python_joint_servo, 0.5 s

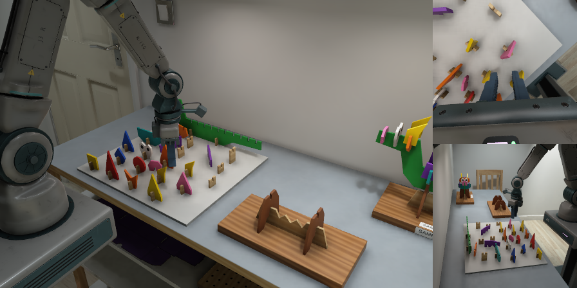R joints 2 21 -15 131 12 29 23, 415 -95 117, -1 0 -100, -76 -65 0, 24. Torso joints 519. Base. Camera -261 -702 653, 73 49 -48, 55 -83 -2
arm.servo_j([0.031, 0.375, -0.263, 2.285, 0.202, 0.510, 0.405])
arm.gripper.move(0.024)
torso.move(0.519)
base.move(0.000, 0.000, 0.000)

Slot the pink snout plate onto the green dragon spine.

arm.servo_j([-0.272, 0.512, -0.288, 2.195, 0.331, 0.478, 0.915])
